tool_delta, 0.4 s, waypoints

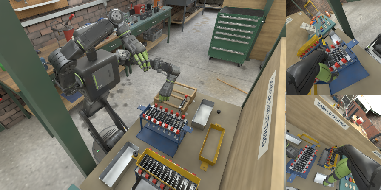R -37 400 681, 0 100 0, 77 0 -64, 96, tips 15 -12 123, 21 106 124, 4 106 125, -13 107 122, -28 104 102. L 106 780 813, -2 100 0, 56 1 83, 14, tips 15 -27 124, 15 -68 125, 7 -43 72, -10 -41 64, -22 -40 58. Base. Camera 1024, -3 67 75, 100 5 0

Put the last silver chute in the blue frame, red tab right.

R499500500500500500500t500500500 L445656512499499499500t500500500i500500500m500500502r500501502l501500502 B500500500
